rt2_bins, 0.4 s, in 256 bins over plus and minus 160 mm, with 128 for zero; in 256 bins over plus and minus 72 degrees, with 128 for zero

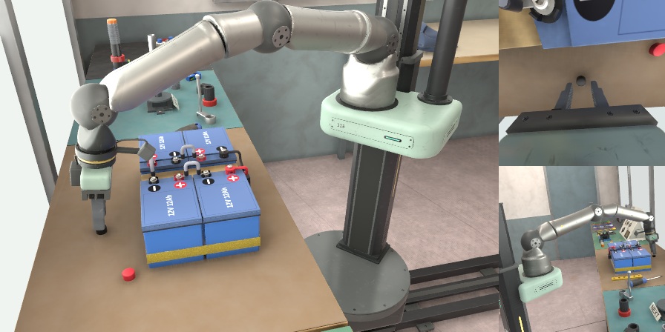R 754 -233 818, 10 -9 -99, 66 75 0, 35. Camera 1133 392 1312, -70 -51 -50, -58 81 -1

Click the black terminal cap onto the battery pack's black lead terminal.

0 128 128 127 128 128 128 175
